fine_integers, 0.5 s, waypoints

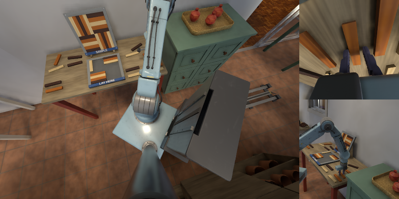R 265 -431 20, 0 0 -100, -65 76 0, 30. Camera -33 135 685, 17 -32 -93, -88 -48 0
26515,-43121,2040,-10949,29438,62,3015

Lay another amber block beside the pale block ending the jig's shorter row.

26509,-43158,2063,-10952,29439,65,0
